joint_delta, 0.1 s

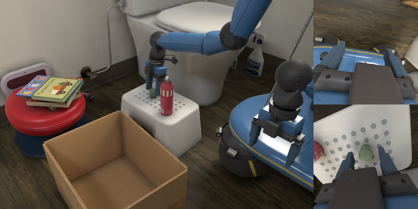R joints 77 12 68 8 -78 -73, 207 -630 217, 15 -1 -99, -10 -100 0, 58. L joints -46 -1 110 0 -108 46, 318 -29 349, 0 0 -100, 0 -100 0, 94. Torso joints 207. Camera 899 177 875, -54 -62 -57, -75 67 -1

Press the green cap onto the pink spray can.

R498505471503527494500
